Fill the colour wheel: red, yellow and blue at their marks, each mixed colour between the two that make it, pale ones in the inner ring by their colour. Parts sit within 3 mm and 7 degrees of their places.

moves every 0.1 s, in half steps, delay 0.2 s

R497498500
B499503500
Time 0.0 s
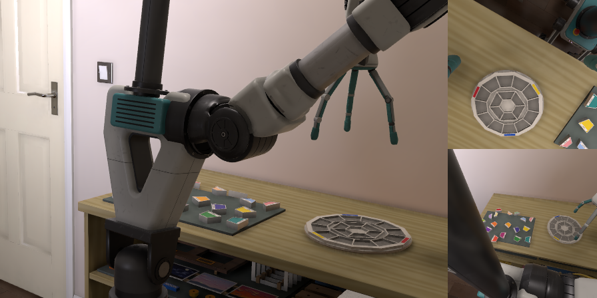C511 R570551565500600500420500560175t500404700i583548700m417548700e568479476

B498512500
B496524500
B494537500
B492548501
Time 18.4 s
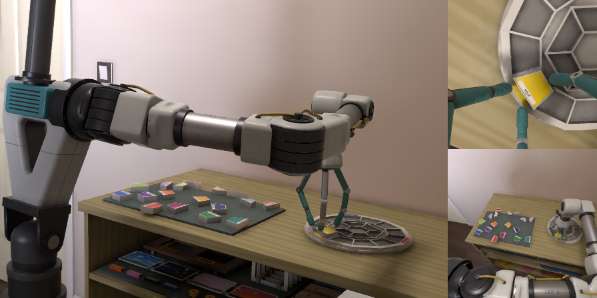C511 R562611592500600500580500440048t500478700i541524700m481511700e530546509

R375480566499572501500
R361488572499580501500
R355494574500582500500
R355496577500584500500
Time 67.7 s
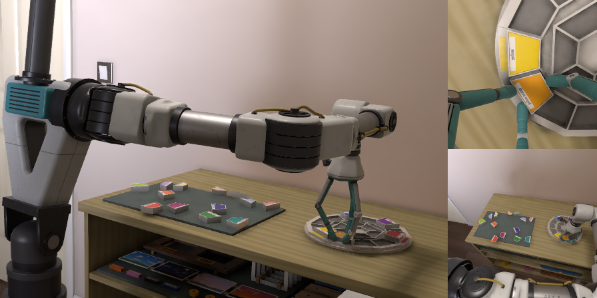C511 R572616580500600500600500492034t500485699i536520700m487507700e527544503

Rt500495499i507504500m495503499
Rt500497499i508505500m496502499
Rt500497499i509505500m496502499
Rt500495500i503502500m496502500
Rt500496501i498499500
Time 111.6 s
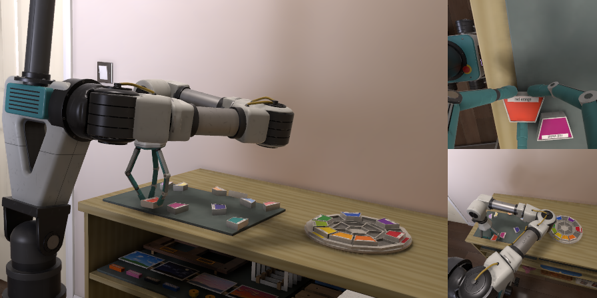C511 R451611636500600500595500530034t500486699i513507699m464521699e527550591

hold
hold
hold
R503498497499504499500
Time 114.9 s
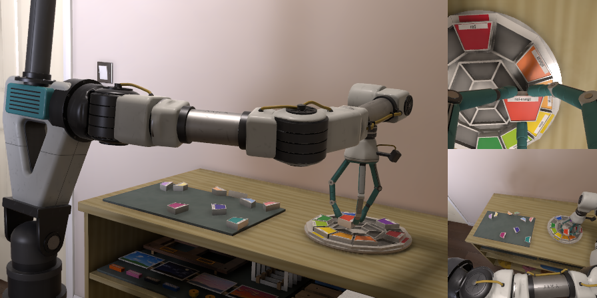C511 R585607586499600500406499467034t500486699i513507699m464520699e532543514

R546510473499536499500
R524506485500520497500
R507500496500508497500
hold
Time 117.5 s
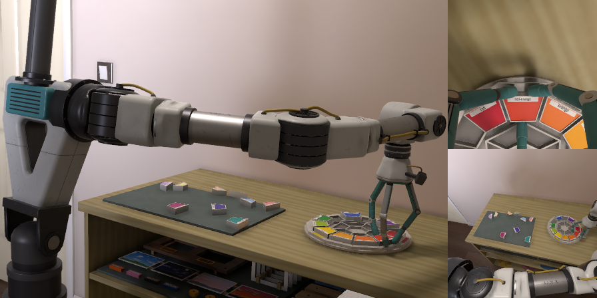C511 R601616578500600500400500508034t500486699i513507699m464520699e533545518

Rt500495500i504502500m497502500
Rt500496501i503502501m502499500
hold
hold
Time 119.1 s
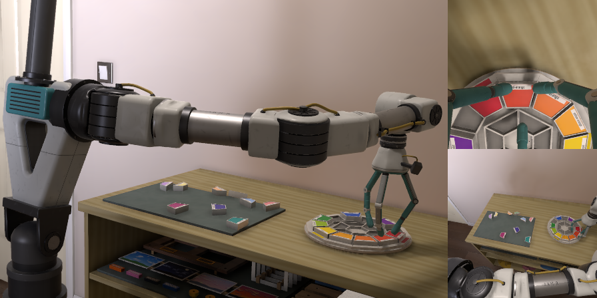C511 R595608581500600500400500506049t500478699i520511699m459524699e533544516

R354490559499484501500
R349494562500484503500
R347496563500484503500
R347496563501484501500e503498509
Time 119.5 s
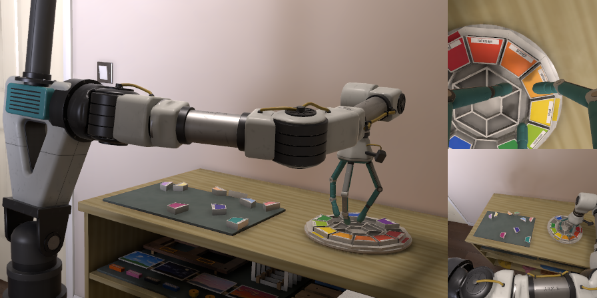C511 R576606589501600500400501499049t500478699i520511699m459524699e531543512

R347498563501484501500e507498519
R346498564500484503500e511500529
R349498564500484503500
R349498564500484503500
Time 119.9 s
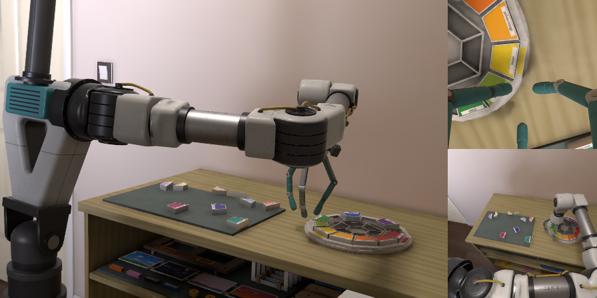C511 R551606600501600500401501489049t500478699i520511699m459524699e531543513

R349496564501484501500
R347496563501482501500
R347496563500482500500e519506587
R347498563499484501500e517504602
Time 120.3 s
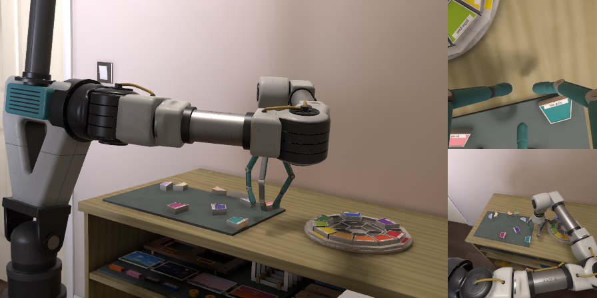C511 R527606610501600500402501480049t500478699i520511699m459524699e534544521

R347498563499484501500
R350500563500484503500
R353508560501484501500
R359514558501484501500
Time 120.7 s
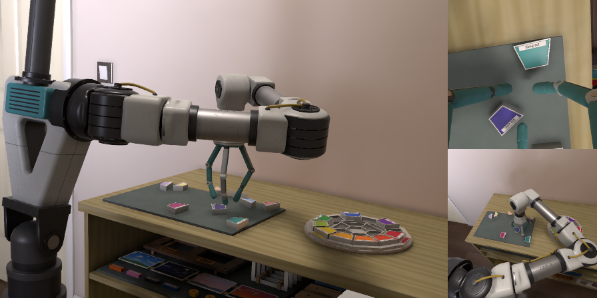C511 R498606622500600500405500470049t500478699i520511699m459524699e538545545

R379518550500486500500
R404520539500490500500
R437518524e489508555
R464514512501496501500
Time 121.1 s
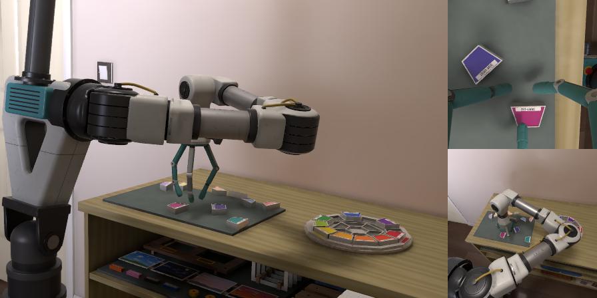C511 R480609631501600500407500463049t500478699i520511699m459524699e536548562

hold
hold
hold
hold
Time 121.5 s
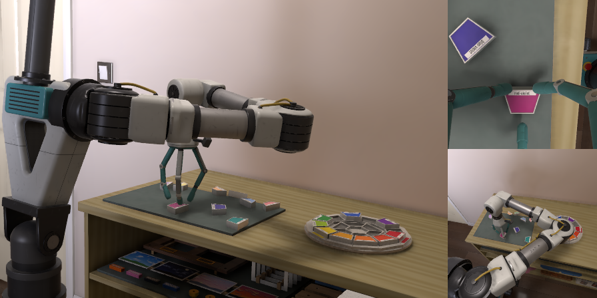C511 R474611633500600500408500460049t500478699i520511699m459524699e535549570

hold
hold
R500500500
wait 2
R497498500
hold
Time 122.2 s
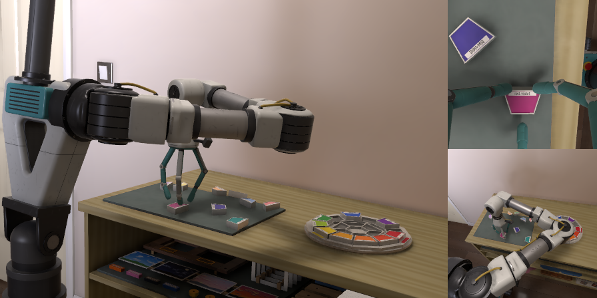C511 R474611633500600500408500460049t500478699i520511699m459524699e535549570

hold
R496508498
R496520498
R496526498
R497524500
R497516500
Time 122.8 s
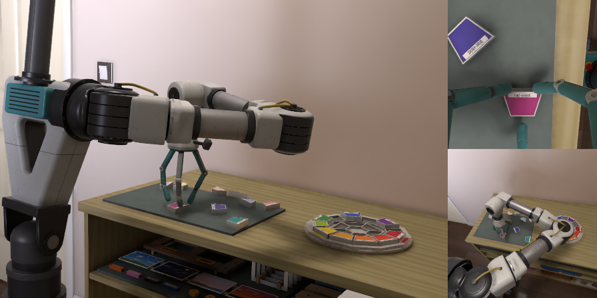C511 R474613633500600500408500460049t500478699i520511699m459524699e535549570

hold
hold
hold
hold
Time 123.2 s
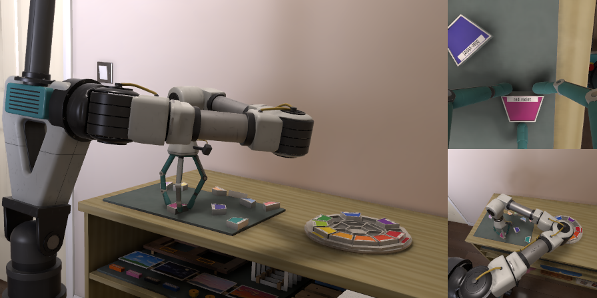C511 R474616633500600500408500460049t500478699i520511699m459524699e535551569

Rt500505501i496498501m506496500
hold
Rt500505500i495497500m505497500
Rt500503500i496498500
Rt500504499m503499500
Rt500505499m505498500
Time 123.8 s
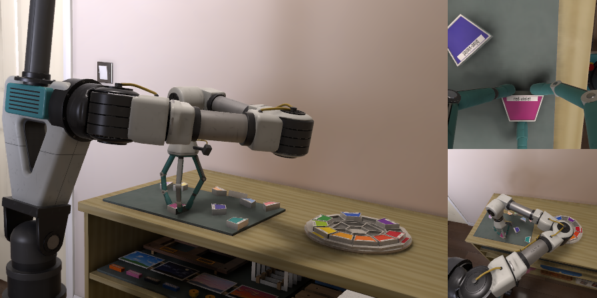C511 R474616633500600500408500460039t500482700i516509700m464521699e535551569

Rt500506499i497499500m507497500
Ri496499499m508495500
Rt500503499m508494499
Rt500501499i496499498m507493499
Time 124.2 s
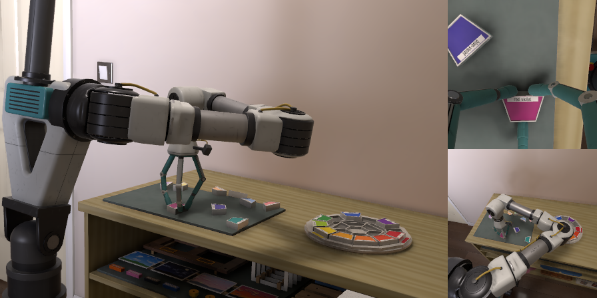C511 R474616633500600500408500460035t500486700i514508700m464522700e535551569

hold
hold
hold
R497478500
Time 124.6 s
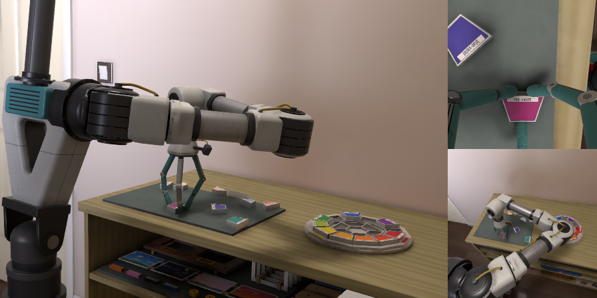C511 R474616633500600500408500460034t500485699i512506699m464520700e535551569

R497460500
R504442499
R511440497
R510456496
hold
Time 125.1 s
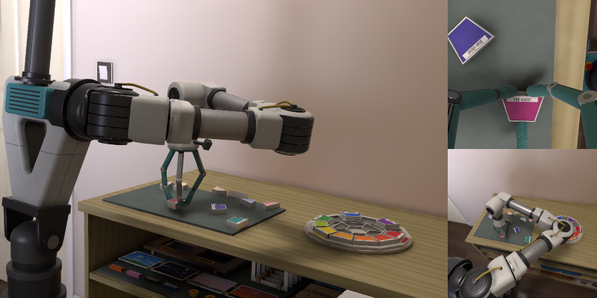C511 R474611633500600500408500460034t500485699i512506699m463520700e535549570

hold
hold
hold
R506496497
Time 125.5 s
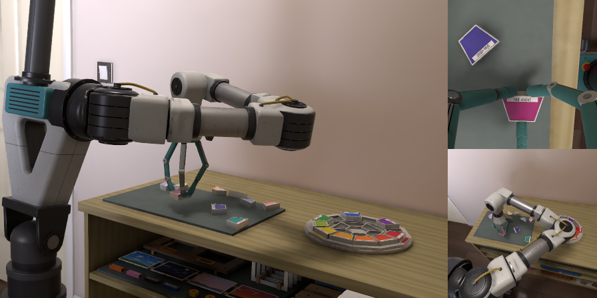C511 R475606632500600500408500460034t500485699i512506699m463520700e535547569

R518496496
R547496488500496500500
R577498482500492500500
R612498473500486500500
R638498468500482500500
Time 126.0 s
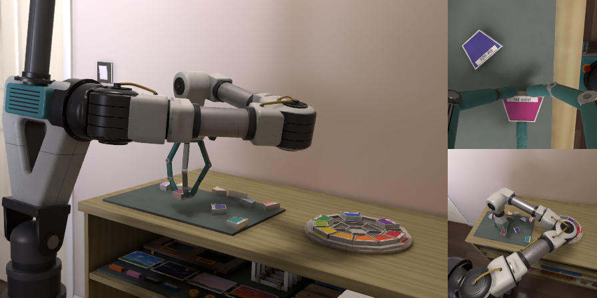C511 R479606632500600500408500460034t500485699i512506699m463520700e536547566

R656498464500480500500e504490380
R661498463500480497500
R662496461500480497500
R661496463500480497500
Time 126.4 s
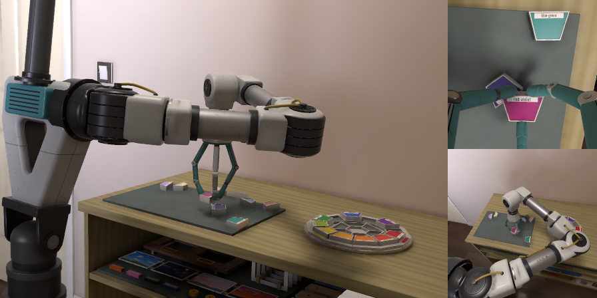C511 R500606627499600500412499452034t500485699i512506699m463520700e538547548

R662496464501480499500
R664498463501480499500
R664498463500480497500
R662498461500480497500
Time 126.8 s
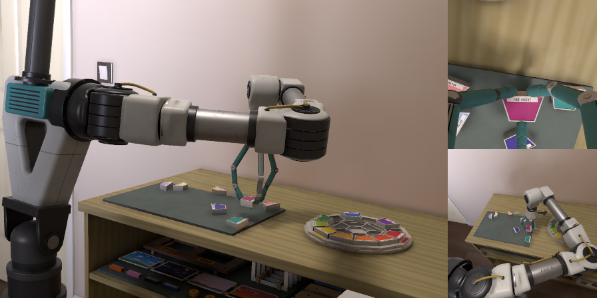C511 R531606620499600500419499441034t500485699i512506699m463520700e536545532

R661496463500480497500
R661496463500480497500e500494500
R662496461500480497500e503492514
R662496461500480497500e505490528
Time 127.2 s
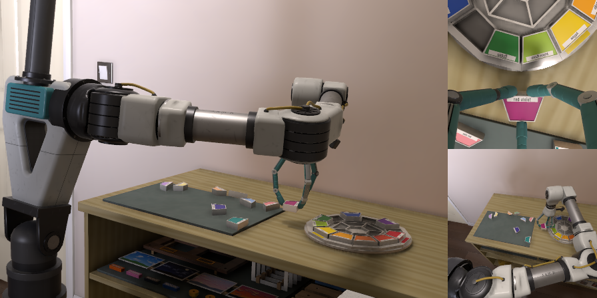C511 R555606615499600500425499433034t500485699i512506699m463520700e536545529

R661496463500480497500
R659498464500480497500
R656502464500480497500
R648506467500482497500
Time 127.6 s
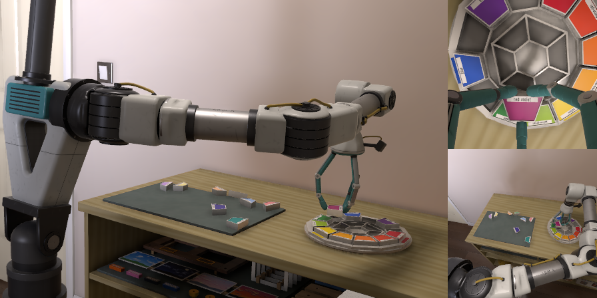C511 R582606609499600500433499425034t500485699i512506699m463520700e537544533

R625508472500484497500
R598510478500486497500
R561508486
R531506492
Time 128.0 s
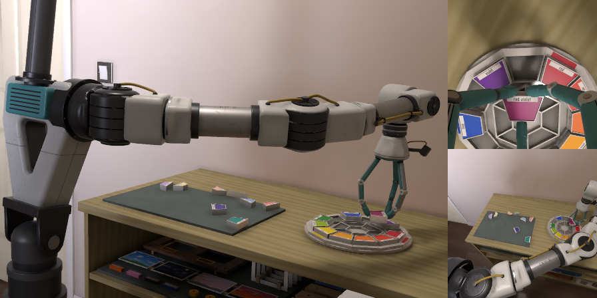C511 R608608603498600500441499419034t500485699i512506699m463520700e538542547

R509502497499498496500
hold
hold
hold
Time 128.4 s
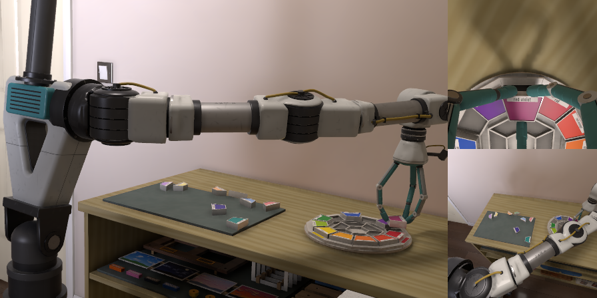C511 R617609601499600500445500417034t500485699i512506699m463520700e537540559

hold
R492502500
R492510500
R492520500500498500500
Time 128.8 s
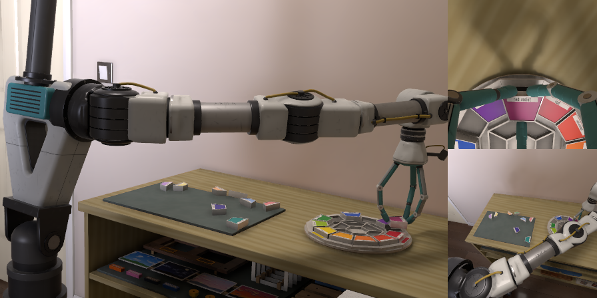C511 R617610601500600500445500417034t500485699i512506699m463520700e537540559

R492524500
R492522500
R492518500
R493510498
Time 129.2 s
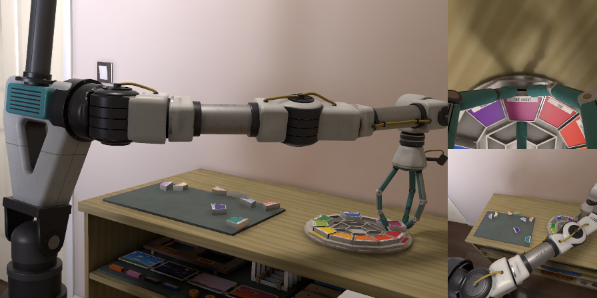C511 R617613602500600500446500416034t500485699i512506699m463520700e537542559

hold
hold
hold
Rt500495500i505503500m493504500
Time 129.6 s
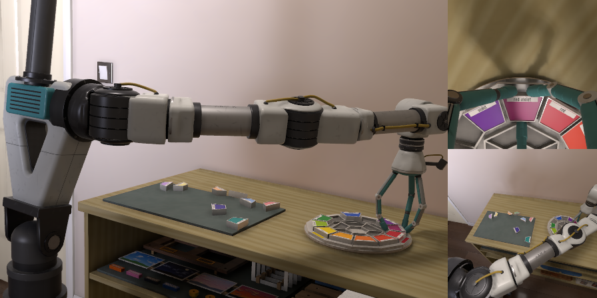C511 R617616602500600500446500416034t500485699i512506699m464520700e537543559

Rt500497499i504502499m492505500
Rt500497498m491505500
Rt500495500i504503500m498502500
Rt500496501i503503501m502499499
Rm504499499
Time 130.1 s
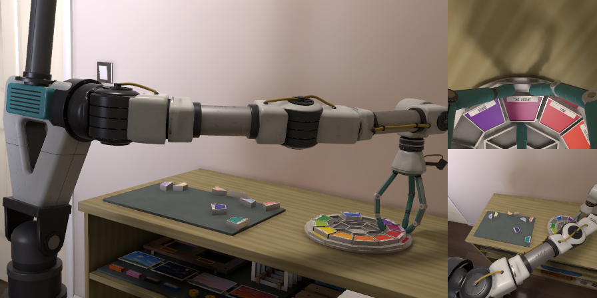C511 R617616602500600500446500416044t500482698i516508698m456524700e537543559

hold
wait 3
R492496497
R489496497
hold
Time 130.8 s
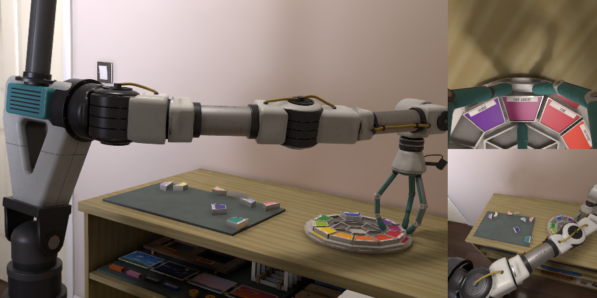C511 R617616602500600500446500416048t500478699i519511699m459524699e537543559

hold
hold
hold
R493488498
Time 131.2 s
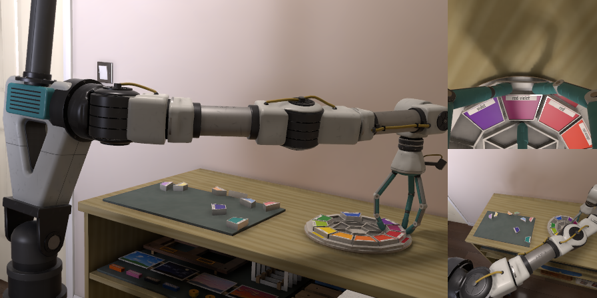C511 R616616601500600500446500416048t500478699i519511699m459524699e537544557

R490480498
R484466498500502500500
R475458499
R448454500500508500500
R414458502500512500500
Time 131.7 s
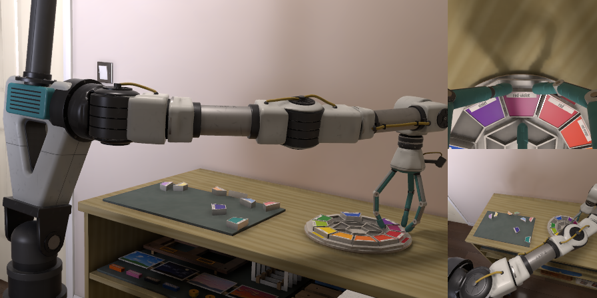C511 R616614601500600500446500416048t500478699i519511699m459524699e537543556

R377468501500516500500
R350480502500520500500
R333488505501522501500
R326494506501524501500
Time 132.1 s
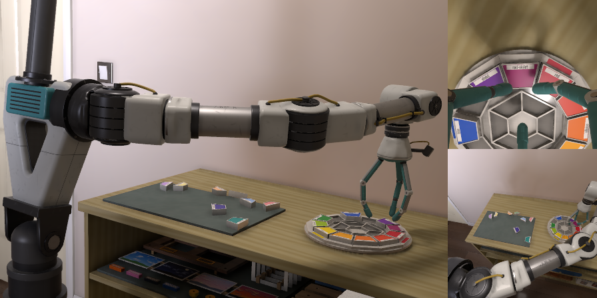C511 R605607602501600500441500419048t500478699i519511699m459524699e538542542

R324496507500524503500
R326498506500524503500
R326498506501524504500
R326498506501524504500
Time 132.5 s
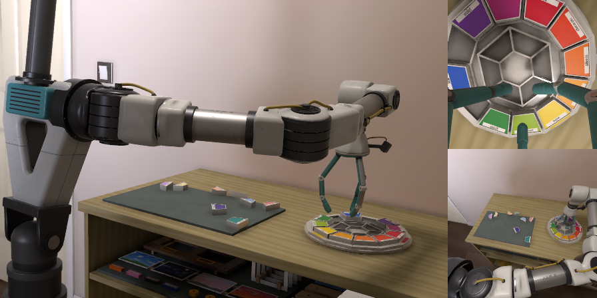C511 R578606603502600500431501428048t500478699i519511699m459524699e535544524

R326498506501524504500e491496470
R327500507500524503500
R329506506500524503500
R336514505500524503500
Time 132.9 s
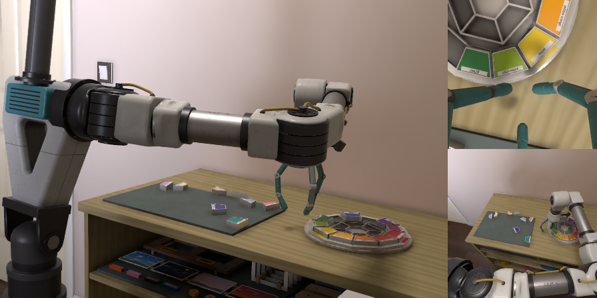C511 R549606604501600500422501438048t500478699i519511699m459524699e533544517

R360520504500520503500
R390520503500516503500
R429518504
R460514502
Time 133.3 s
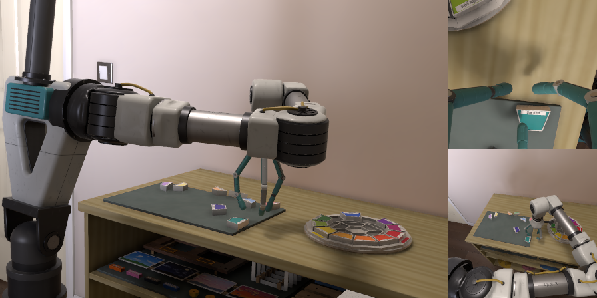C511 R523608605501600500414501449048t500478699i519511699m459524699e533544517

hold
hold
hold
R497498500
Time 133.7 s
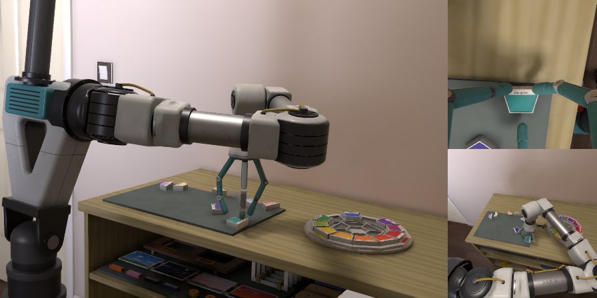C511 R514611605500600500412500452048t500478699i519511699m459524699e533546519

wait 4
R500498500
R501498501
hold
hold
hold
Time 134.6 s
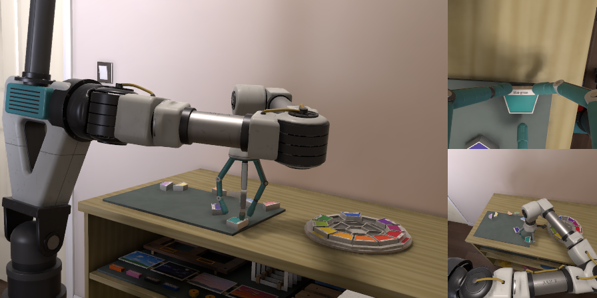C511 R514611605500600500412500452048t500478699i519511699m459524699e533546519

R497508500
R499520501500502500500
R499526501
R499524501
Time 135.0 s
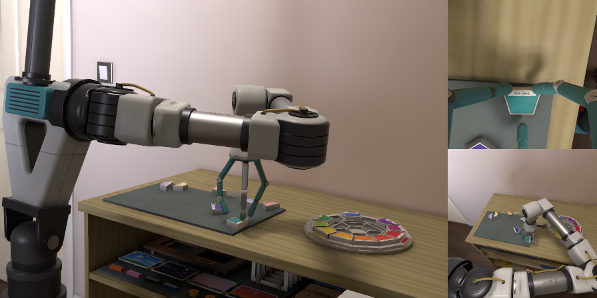C511 R514612605500600500412500452048t500478699i519511699m459524699e533546519

R497516500
hold
hold
hold
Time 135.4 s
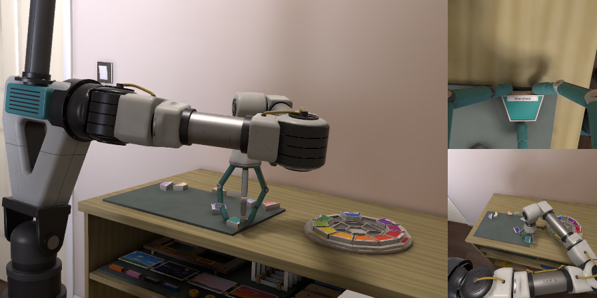C511 R514616605500600500412500453048t500478699i519511699m459524699e533547519

hold
Rt500505501i496497501m506496501
hold
Rt500505500i495497500m505497500
hold
Rt500503500m504498499
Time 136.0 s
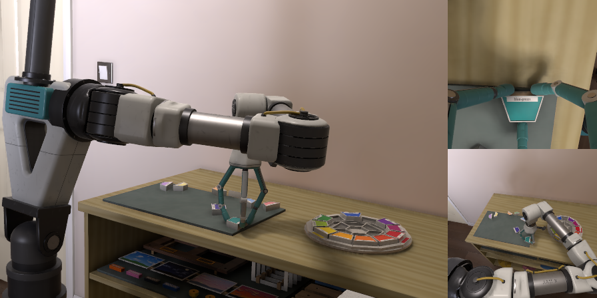C511 R514616605500600500412500453040t500482700i516509700m463521700e533547519

Rt500504499i497499499m505497498
Rt500504499i496499499m506497498
Rt500504498i495499499m506496499
Ri495499500m507495500
Rt500502499m506495500
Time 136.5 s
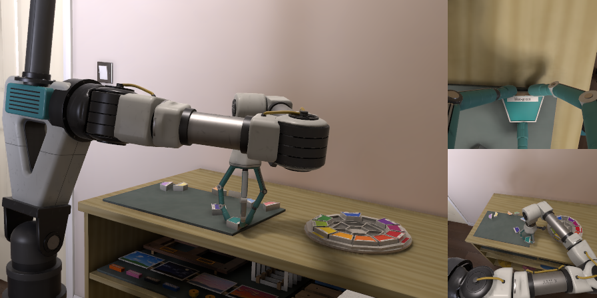C511 R514616605500600500412500453035t500485700i514508699m464521699e533547519

Rt500501500i497500500m506495500
Rt500499501i498502500m507495500
hold
hold
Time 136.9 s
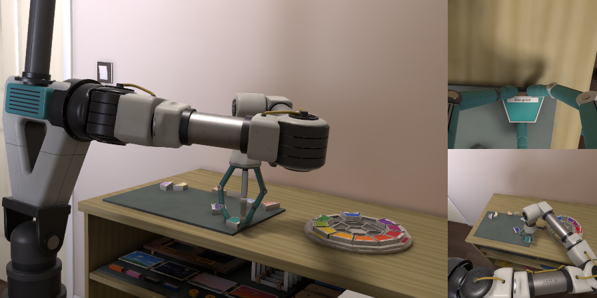C511 R514616605500600500412500453034t500486699i512506700m463521700e533547519

R497478500
R499458499
R504442502
R510440504
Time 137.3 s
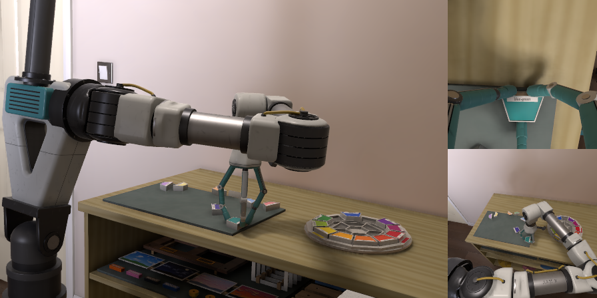C511 R514616605500600500412500453034t500484700i512507700m463520700e533547519

R510456504
R504474504
hold
hold
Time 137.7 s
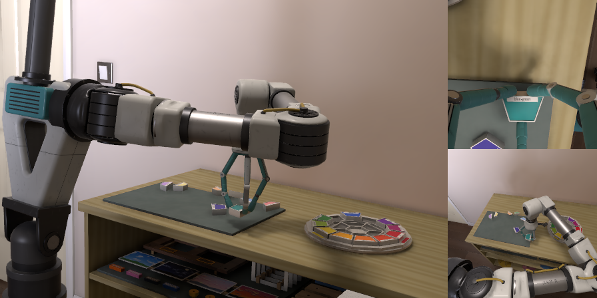C511 R516607606500600500412500453034t500484700i512507700m463520700e534545520

hold
R501498501500496500500
R507498502500488500500
R521498508500472500500e499494499
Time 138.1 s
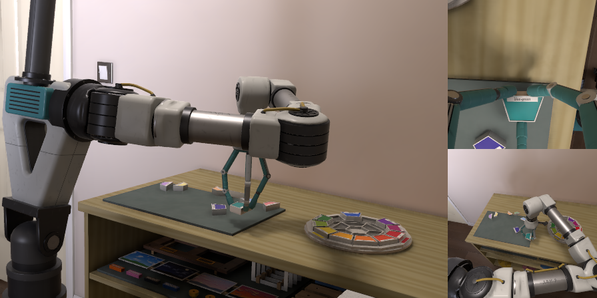C511 R516606606500600500412500453034t500484700i512507700m463520700e534545520

R535498514500454500500
R550496521500432500500
R563498526500418497500
R571498529500408497500
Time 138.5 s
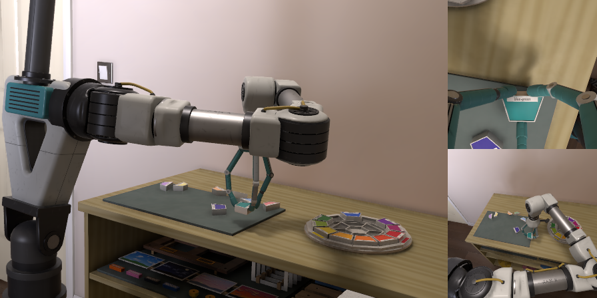C511 R520606608500600500421500438034t500484700i512507700m463520700e534544520

R574496529501404499500
R574496529500402500500
R574496529500402500500
R574496531501402499500e506496527
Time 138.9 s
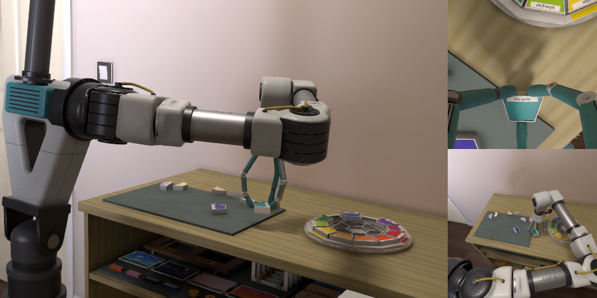C511 R533606612500600500462500407034t500484700i512507700m463520700e535545524

R576496530501402499500
R574496529501402499500
R574496529500402497500
R573498530500402497500
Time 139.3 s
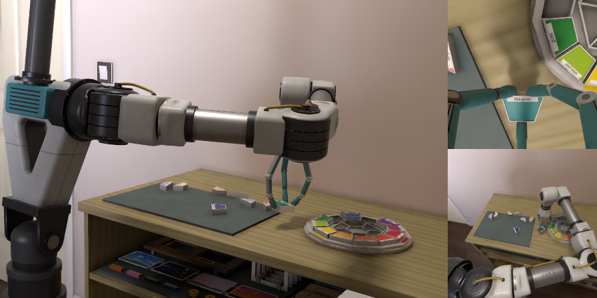C511 R546606617499600500517500402034t500484700i512507700m463520700e536545529

R573496530501402499500
R574498529501402499500
R574498529501402499500
R574502529500404497500
